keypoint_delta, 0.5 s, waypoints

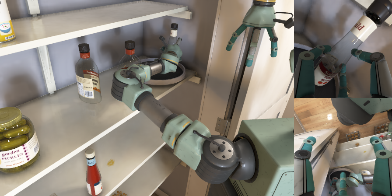R 344 247 707, 0 100 0, -99 0 -11, 142, tips 0 -82 147, 71 41 147, -71 41 147. L 152 373 1135, 22 3 97, 40 -91 -6, 56, tips 0 31 145, 39 -20 146, -28 -16 146. Camera 509, 1 51 86, 100 -2 0

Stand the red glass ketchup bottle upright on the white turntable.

R500500500501500501501500501 L500509500494513501506486499t501496499i478513493m511498498
